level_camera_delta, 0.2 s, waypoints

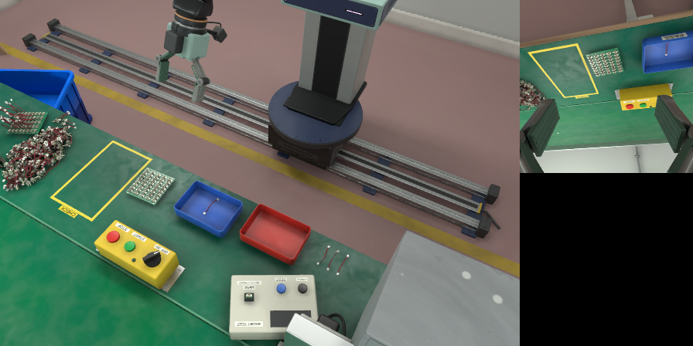R -172 575 691, -26 92 -31, 78 1 -63, 96. Camera 786, 0 78 63, 100 0 0

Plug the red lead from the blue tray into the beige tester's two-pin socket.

R509516471512438528500
